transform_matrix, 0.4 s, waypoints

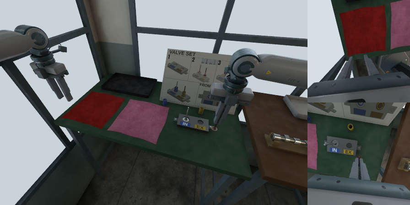R 451 -374 98, -1 0 -100, -50 -87 0, 5. L 711 272 142, 0 0 -100, -53 -85 0, 44. Base. Head -13 41. Camera 138 -20 532, 74 -17 -65, -23 -97 0
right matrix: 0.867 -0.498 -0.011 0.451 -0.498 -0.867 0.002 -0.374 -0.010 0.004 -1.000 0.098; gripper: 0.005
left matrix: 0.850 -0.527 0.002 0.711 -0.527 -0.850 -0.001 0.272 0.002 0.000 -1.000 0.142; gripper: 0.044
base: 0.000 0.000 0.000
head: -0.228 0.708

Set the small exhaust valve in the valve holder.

right matrix: 0.867 -0.498 -0.002 0.517 -0.498 -0.867 0.001 -0.351 -0.002 0.000 -1.000 0.100; gripper: 0.000
left matrix: 0.850 -0.527 0.002 0.710 -0.527 -0.850 -0.001 0.272 0.003 0.000 -1.000 0.142
